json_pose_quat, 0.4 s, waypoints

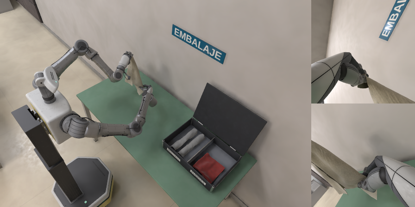R 788 5 200, -15 95 -28, 99 15 0, 0, tips 17 42 135, 26 52 135, 9 53 136, -11 51 132. L 774 105 491, 81 53 -25, -34 9 -93, 0, tips 18 -46 135, 24 -56 136, 7 -50 135, -11 -51 132. Base. Camera -143 -1110 1603, 47 47 -75, 72 -69 2
{"right": {"position": [0.788, 0.005, 0.200], "rotation": [0.457, -0.520, -0.606, -0.392], "gripper": 0.000, "thumb": [0.017, 0.042, 0.135], "index": [0.026, 0.052, 0.135], "middle": [0.009, 0.053, 0.136], "ring": [-0.011, 0.051, 0.132]}, "left": {"position": [0.774, 0.105, 0.491], "rotation": [0.572, -0.638, 0.466, -0.219], "gripper": 0.000, "thumb": [0.018, -0.046, 0.135], "index": [0.024, -0.056, 0.136], "middle": [0.007, -0.050, 0.135], "ring": [-0.011, -0.051, 0.132]}, "base": [0.000, 0.000, 0.000]}

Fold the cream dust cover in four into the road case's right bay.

{"right": {"position": [0.784, -0.016, 0.207], "rotation": [0.430, -0.539, -0.619, -0.376], "thumb": [0.021, 0.074, 0.120], "index": [0.020, 0.036, 0.127], "middle": [0.006, 0.042, 0.131]}, "left": {"position": [0.773, 0.107, 0.486], "rotation": [0.526, -0.644, 0.540, -0.130], "thumb": [0.021, -0.077, 0.120], "index": [0.021, -0.038, 0.128], "middle": [0.006, -0.042, 0.130], "ring": [-0.011, -0.052, 0.132]}}
